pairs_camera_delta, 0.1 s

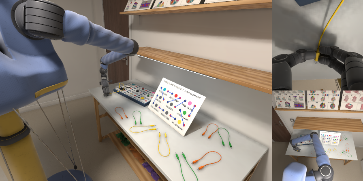R -322 45 1519, -2 91 42, 46 39 -80, 5, tips 0 -15 158, 15 12 159, -15 13 160. Base. Camera 691, 1 -91 -42

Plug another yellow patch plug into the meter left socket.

position x=+0 y=+1 z=+0 grip=-5 thumb thumb_x=+0 thumb_y=+3 thumb_z=-1 index index_x=+0 index_y=-3 index_z=+0 middle middle_x=+0 middle_y=-3 middle_z=+0 | base forward=+0 left=+0 turn_left=+0.0
